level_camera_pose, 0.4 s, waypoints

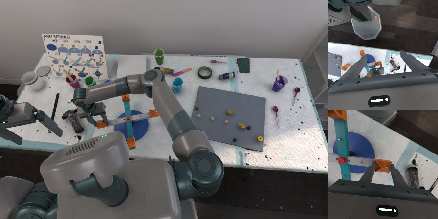R -424 992 519, 0 100 0, -98 0 -19, 53. L -473 614 277, 0 100 0, -98 0 -18, 128. Base. Camera 1098, -6 86 51, 100 7 0
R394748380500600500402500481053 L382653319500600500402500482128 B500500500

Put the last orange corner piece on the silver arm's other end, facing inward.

R394748380501600500402501480066 B500500501
